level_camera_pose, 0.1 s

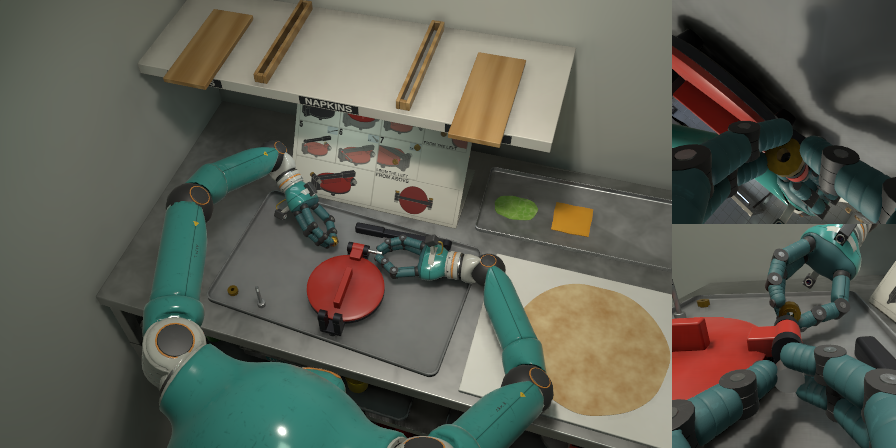R 5 1331 967, -95 9 30, 30 0 95, 5, tips 0 -12 144, 12 6 145, -12 14 146. L -116 1331 1015, 52 46 -72, 45 57 69, 11, tips 0 18 146, 12 -3 145, -12 -17 147. Base. Camera 1374, -6 78 62, 100 7 0
R501833492405509530530500595005t500500500i500500500m500500500 L471833504552546428545557569011t500500500i500500500m500500500 B500500500

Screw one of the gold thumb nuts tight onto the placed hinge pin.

R502833492405509530530500595000t500512494i500497498m500486494 L471833504552546428545557569000t500496498m500506498
